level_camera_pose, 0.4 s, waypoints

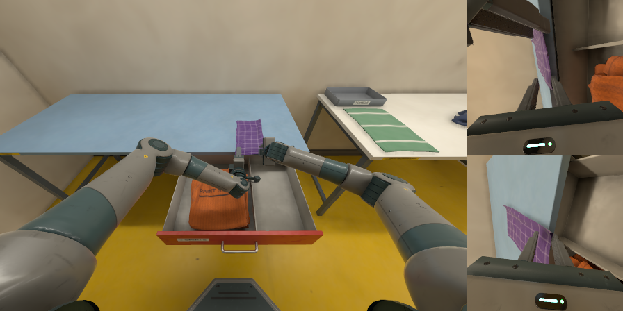R 153 593 625, -7 67 74, 1 74 -67, 36. L 29 594 614, 4 18 98, 1 98 -18, 34. Base. Head 0 45. Camera 1425, 0 71 70, 100 0 0
R538648406493567574501574433036 L507648403504518598501598482034 B500500500 E500500

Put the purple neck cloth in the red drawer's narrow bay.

R538648405494567574502574433016 L507649403504518598501598482018
